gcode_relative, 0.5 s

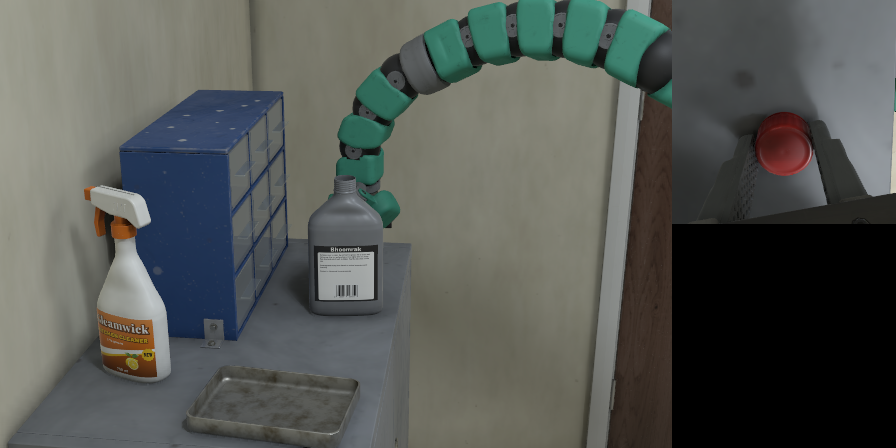R 679 -120 919, 0 -1 -100, -100 -8 0, 38. Camera 488 1411 1547, 14 -93 -34, -99 -15 -1

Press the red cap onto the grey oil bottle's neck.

G91 G1 X-8.6 Y0.0 Z104.4 A0.2 B-0.1 C5.5 S0.4
